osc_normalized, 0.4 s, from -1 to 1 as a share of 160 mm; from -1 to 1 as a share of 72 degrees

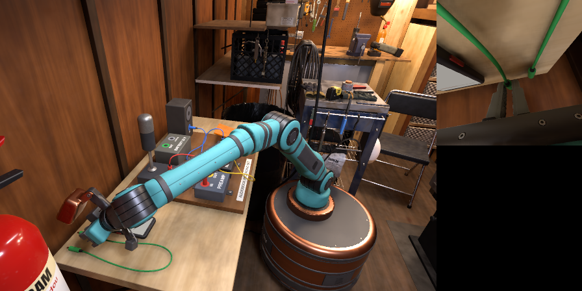R 432 1018 29, 71 30 -64, -40 92 -1, 11. Camera -137 1185 596, 51 -70 -51, -80 -60 2

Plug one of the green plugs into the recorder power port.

[-0.227, -0.438, 0.406, -0.230, -0.079, 0.232, 1.00]
